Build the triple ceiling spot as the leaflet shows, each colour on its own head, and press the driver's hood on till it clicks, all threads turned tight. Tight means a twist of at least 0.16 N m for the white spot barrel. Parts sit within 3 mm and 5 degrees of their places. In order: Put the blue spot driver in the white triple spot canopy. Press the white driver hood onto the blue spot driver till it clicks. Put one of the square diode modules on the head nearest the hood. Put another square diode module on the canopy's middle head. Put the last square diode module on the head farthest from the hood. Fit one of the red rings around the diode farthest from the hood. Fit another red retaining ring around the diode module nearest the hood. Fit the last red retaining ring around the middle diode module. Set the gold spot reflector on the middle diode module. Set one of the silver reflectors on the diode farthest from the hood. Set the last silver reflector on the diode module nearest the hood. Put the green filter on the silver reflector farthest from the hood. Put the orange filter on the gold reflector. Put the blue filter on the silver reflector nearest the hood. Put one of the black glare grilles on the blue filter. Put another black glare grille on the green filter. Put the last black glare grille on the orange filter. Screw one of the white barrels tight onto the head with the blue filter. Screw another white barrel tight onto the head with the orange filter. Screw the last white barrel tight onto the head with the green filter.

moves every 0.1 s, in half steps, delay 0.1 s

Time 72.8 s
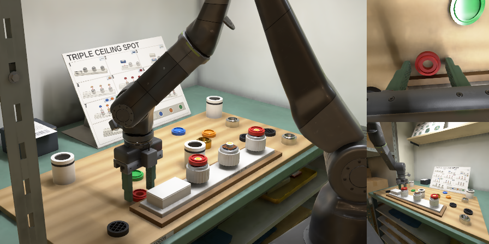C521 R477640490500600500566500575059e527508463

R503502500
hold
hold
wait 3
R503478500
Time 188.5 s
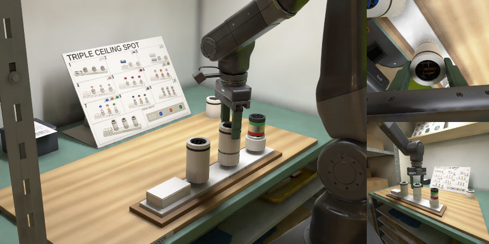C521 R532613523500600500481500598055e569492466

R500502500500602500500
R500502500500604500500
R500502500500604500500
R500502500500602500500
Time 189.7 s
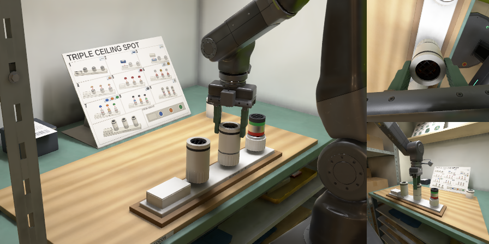C521 R531614522500600500589500454055e569492466

R502502501500602500500
R502502501500602500500
R502502501500604500500
R502502501500604500500
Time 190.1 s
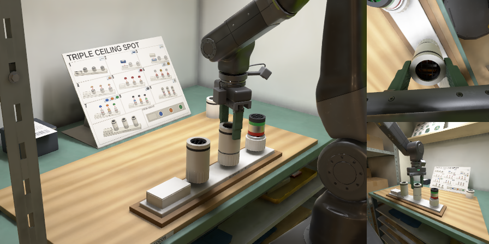C521 R531614523500600500521500402055e569492466

R502502501500604500500
R502504501500596500510
R503504500500564500508
R503502500500520500500
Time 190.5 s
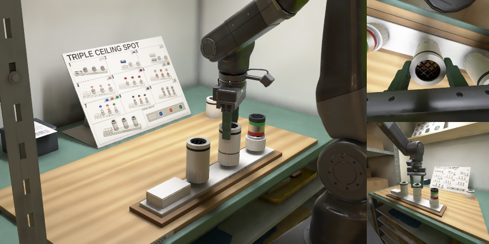C521 R531614523500600500457500410056e569492466

R502502501500462500500
R500500500500416500500
R501500498500396500500
R501500498500392500500
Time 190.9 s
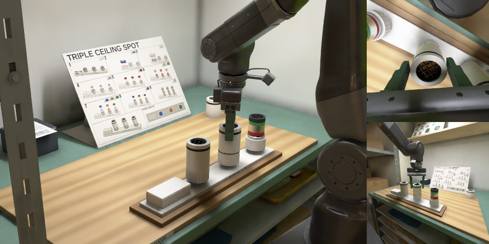C521 R532614523500600500505500400063e569492467

R501500498500392500500
R501500498500392500500
R500498500500392500500
R500498500500392500500
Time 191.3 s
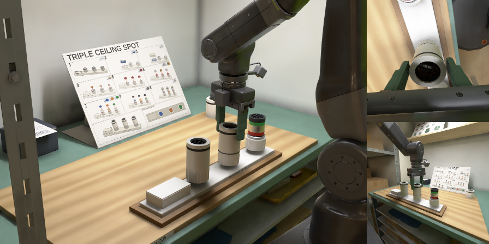C521 R532614523500600500577500436063e569492466

R501500498500392500500
R501500498500392500500
R500500500500392500500
R500500500500392500500
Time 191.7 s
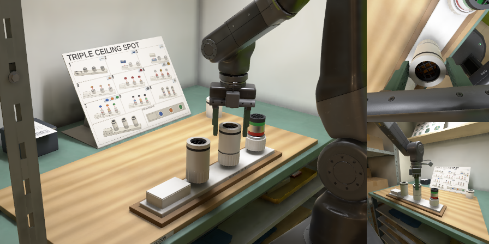C521 R532614523500600500599500512063e569492466

R501500498500392500500
R501498498500392500500
R501498498501394498500
R500500500501394498500
